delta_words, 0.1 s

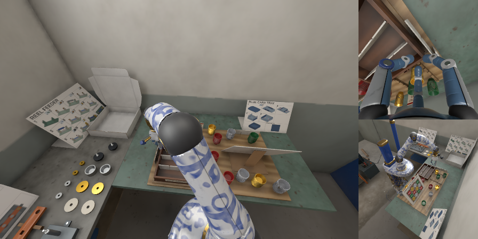R -112 627 457, 4 100 7, -26 -6 96, 22, tips 0 -19 147, 17 10 147, -16 9 147. Base. Camera 1566, 0 68 73, 100 0 0

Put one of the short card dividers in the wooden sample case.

R left 15 away 57 tipaway 4 cw 22 tipleft 3 open 1t500500500i499500500m500500500
